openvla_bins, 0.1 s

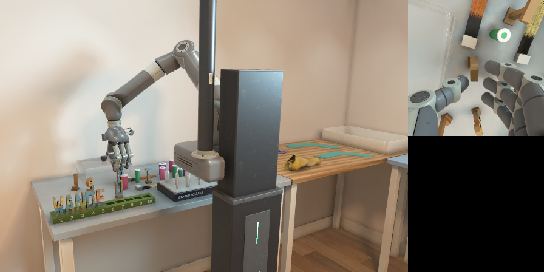R -393 132 1577, 5 99 15, 73 7 -68, 23, tips 0 -24 176, 30 22 178, 0 22 178, -30 22 178. Base. Camera 555, 2 -98 -21

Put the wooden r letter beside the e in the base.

128 131 129 128 128 128 38 128 128 128 128 128 128 128 128 128 128 128 128 128 128 128
